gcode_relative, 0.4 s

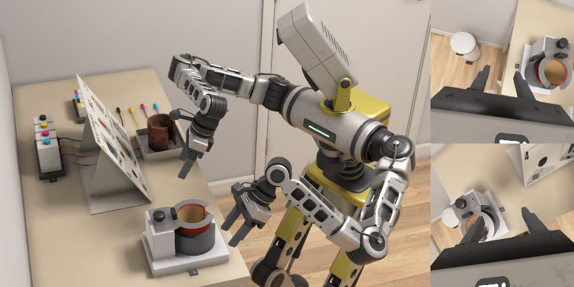R 446 -211 222, 34 -25 -91, -66 -75 -4, 80. L 532 71 205, 52 -25 -82, -44 -90 0, 52. Base. Camera 1419 961 1355, -56 -60 -57, -73 68 1

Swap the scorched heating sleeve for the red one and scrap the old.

T1 G91 G1 X-42.3 Y-15.3 Z7.3 A-6.0 B-4.6 C9.1 S80.4
